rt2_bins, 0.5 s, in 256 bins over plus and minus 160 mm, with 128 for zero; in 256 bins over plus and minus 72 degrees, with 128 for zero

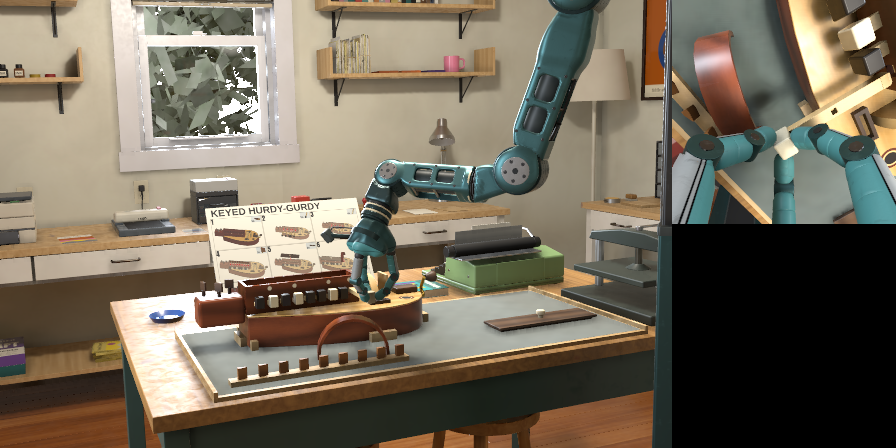R 485 -4 128, 9 -12 -99, -26 -96 9, 16, tips 0 -17 152, 13 8 151, -14 8 151. Base. Camera -112 1447 503, 42 -90 -14, -91 -42 -3

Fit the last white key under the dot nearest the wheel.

0 130 126 122 129 128 128 254 128 128 128 129 128 129 128 128 128 128 128 128
